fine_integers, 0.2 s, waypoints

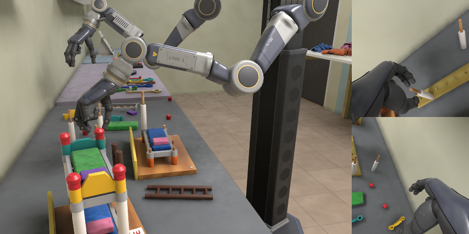R 522 -462 253, 0 -1 -100, 96 28 0, 87, tips 15 -4 124, 24 98 125, 6 98 125, -10 41 66, -21 39 60. L 652 -14 137, 0 0 -100, -91 41 0, 29, tips 15 -25 124, 24 -69 125, 6 -69 125, -10 -40 66, -22 -40 59. Base. Camera 929 761 426, -55 -78 -32, -82 58 -1
52194,-46199,25251,18812,25080,-73,8660,1519,-405,12417,2359,9753,12506,621,9758,12518,-964,4063,6581,-2141,3883,5962,65231,-1363,13749,-17075,26339,57,2861,1493,-2504,12444,2374,-6859,12527,639,-6873,12525,-977,-4032,6639,-2164,-3959,5911,0,0,0

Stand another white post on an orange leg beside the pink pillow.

52196,-46202,25242,18812,25082,-71,8612,1485,-396,12418,2355,9757,12507,617,9802,12516,-964,4062,6587,-2124,3885,5973,65275,-1444,9097,-16929,26474,-35,2868,1504,-2458,12424,2375,-6805,12605,637,-6911,12522,-978,-4036,6655,-2090,-3863,5942,3,-33,7
